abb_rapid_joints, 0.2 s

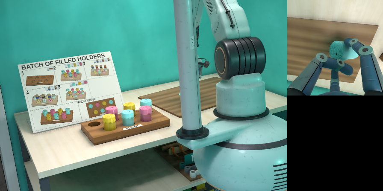R joints 16 35 103 -7 37 -81, 464 -163 107, -3 -10 -99, 32 94 -10, 49, tips 0 28 102, 30 15 152, -32 17 153. Torso joints 302. Base. Camera -820 696 602, 86 -40 -33, -44 -90 -5
MoveAbsJ [15.9,34.5,103.1,-7.2,37.1,-81.4], vmax, fine, tool0;
g_MoveTo 49.0;
Set_thumb [0.0,28.3,102.5];
Set_index [29.8,14.8,152.1];
Set_middle [-31.7,16.7,152.9];
Set_torso [302.1];
Set_base [0.0,0.0,0.0];

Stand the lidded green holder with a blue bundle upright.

MoveAbsJ [11.3,35.3,102.3,-21.3,40.4,-65.8], vmax, fine, tool0;
g_MoveTo 34.3;
Set_thumb [0.0,28.6,101.9];
Set_index [21.7,13.7,150.8];
Set_middle [-23.8,15.3,151.8];
Set_base [0.0,-0.2,0.0];
